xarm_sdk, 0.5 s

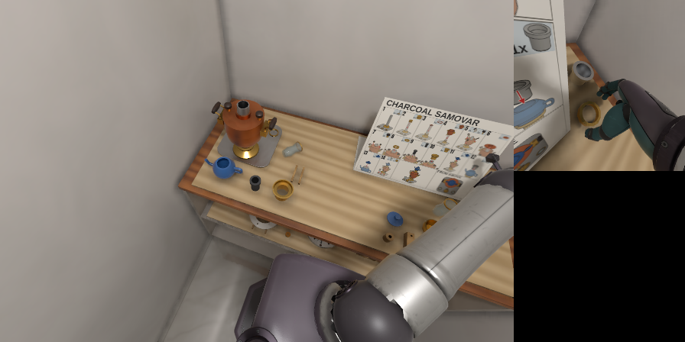R 623 -493 58, -1 0 -100, 40 -91 0, 74, tips 15 2 125, 24 91 126, 6 91 125, -10 40 66, -22 39 60. Base. Camera 7 175 858, 48 18 -86, 35 -94 0
arm.set_servo_cartesian([623.4, -493.4, 58.3, -179.8, 0.3, 23.9])
arm.set_gripper_position(654)
arm.move_thumb(15.4, 2.3, 124.5)
arm.move_index(23.9, 91.2, 125.6)
arm.move_middle(6.5, 91.1, 125.1)
arm.move_ring(-9.9, 40.0, 65.7)
arm.move_little(-21.5, 38.9, 59.9)
base.move(0.0, 0.0, 0.0)

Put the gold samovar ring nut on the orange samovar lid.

arm.set_servo_cartesian([622.9, -493.5, 31.1, -179.8, -0.1, 23.9])
arm.set_gripper_position(651)
arm.move_thumb(15.4, 2.4, 124.5)
arm.move_index(23.8, 91.7, 125.5)
arm.move_middle(6.5, 91.3, 125.1)
arm.move_little(-21.3, 38.8, 60.0)
base.move(0.0, 0.2, 0.0)
